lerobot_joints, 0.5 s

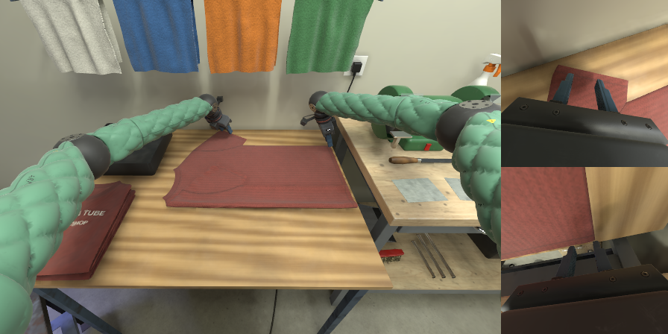R joints 86 29 -107 58 77 -83 -58, 1012 -357 822, 0 -38 -93, 100 1 0, 32. L joints 75 22 -83 54 78 -50 0, 1112 121 820, 44 -28 -85, -53 -85 1, 41. Torso joints 666. Base. Head 0 41. Camera 153 -1 1432, 75 0 -67, 0 -100 0
{"right_j1.pos": 86.3, "right_j2.pos": 28.6, "right_j3.pos": -107.0, "right_j4.pos": 57.6, "right_j5.pos": 77.4, "right_j6.pos": -83.2, "right_j7.pos": -57.9, "right_grip.pos": 29, "left_j1.pos": 74.8, "left_j2.pos": 21.9, "left_j3.pos": -83.3, "left_j4.pos": 53.8, "left_j5.pos": 77.9, "left_j6.pos": -50.5, "left_j7.pos": 0.1, "left_grip.pos": 37, "t1.pos": 666.2, "forward.pos": 0.0, "left.pos": 0.0, "turn_left.pos": 0.0, "pan.pos": 0.1, "tilt.pos": 41.0}

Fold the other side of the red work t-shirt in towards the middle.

{"right_j1.pos": 85.0, "right_j2.pos": 27.7, "right_j3.pos": -106.8, "right_j4.pos": 55.4, "right_j5.pos": 76.9, "right_j6.pos": -82.1, "right_j7.pos": -58.6, "right_grip.pos": 29, "left_j1.pos": 73.7, "left_j2.pos": 20.5, "left_j3.pos": -82.4, "left_j4.pos": 50.6, "left_j5.pos": 78.2, "left_j6.pos": -48.3, "left_j7.pos": -2.3, "left_grip.pos": 37, "t1.pos": 666.3, "forward.pos": 0.0, "left.pos": 0.0, "turn_left.pos": 0.0, "pan.pos": 0.3, "tilt.pos": 41.1}
